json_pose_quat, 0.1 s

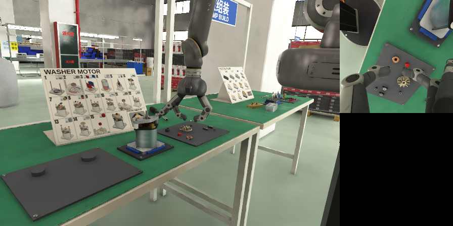R 449 -163 81, -1 0 -100, 99 11 -1, 26, tips 0 -26 158, 30 124 158, 0 23 160, -30 122 159. Base. Camera 184 688 328, 37 -90 -24, -92 -39 5
{"arm": {"position": [0.449, -0.163, 0.081], "rotation": [0.004, -0.669, -0.743, 0.002], "gripper": 0.026, "thumb": [0.000, -0.026, 0.158], "index": [0.030, 0.124, 0.158], "middle": [0.000, 0.023, 0.160], "ring": [-0.030, 0.122, 0.159]}, "base": [0.000, 0.000, 0.000]}

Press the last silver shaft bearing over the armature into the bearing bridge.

{"arm": {"position": [0.446, -0.166, 0.051], "rotation": [0.000, -0.651, -0.759, -0.001], "index": [0.030, 0.126, 0.156], "middle": [0.000, 0.024, 0.160], "ring": [-0.030, 0.125, 0.157]}}
